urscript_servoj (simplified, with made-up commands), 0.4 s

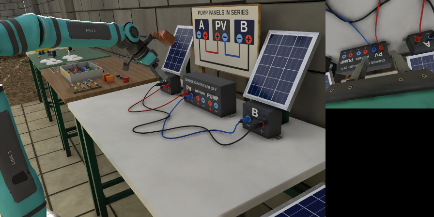R joints -24 -8 108 -19 48 33, 656 212 158, 58 0 -82, 0 100 0, 60. Camera 116 -856 459, 42 84 -35, 87 -48 -10
servoj([-0.4268, -0.1383, 1.8891, -0.3270, 0.8429, 0.5798])
rq_move(115)

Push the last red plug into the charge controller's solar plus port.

servoj([-0.4305, -0.1462, 1.8868, -0.3241, 0.8572, 0.5788])
